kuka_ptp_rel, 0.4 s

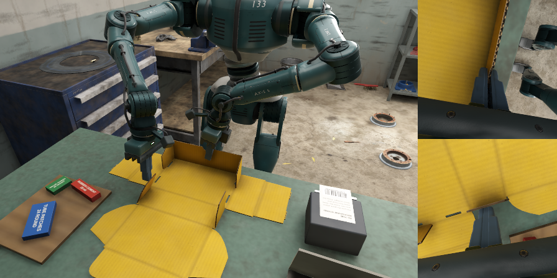R joints 90 16 -118 66 97 -59 -38, 581 -111 73, 13 1 -99, 99 -4 13, 0. L joints 84 20 -111 99 82 -56 -10, 400 4 50, 0 -21 -98, -100 2 0, 3. Torso joints 454. Base. Camera 1086 275 592, -78 -31 -55, -37 93 0

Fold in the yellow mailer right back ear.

R: PTP_REL {A1 -4.24, A2 -5.71, A3 0.51, A4 -6.73, A5 -0.62, A6 0.57, A7 0.17}
L: PTP_REL {A1 0.08, A2 0.03, A3 0.04, A4 0.07, A5 0.07, A6 -0.06, A7 0.00}
L: GRIP(0.4)
